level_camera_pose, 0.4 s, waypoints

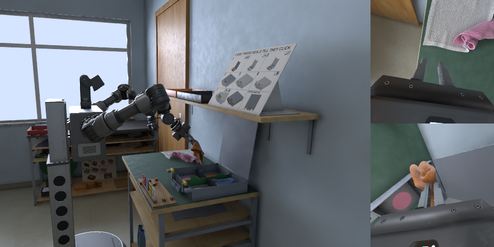R 49 385 1576, 72 68 11, 68 -73 6, 9. L -214 462 2023, 24 97 5, 34 -4 -94, 30. Base. Camera 1381, 0 17 99, 100 -1 0
R512596644572568511568427506009 L446616756524597505534496406030 B500500500

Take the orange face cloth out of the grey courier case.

R496595651560580496579439493006 L446615756
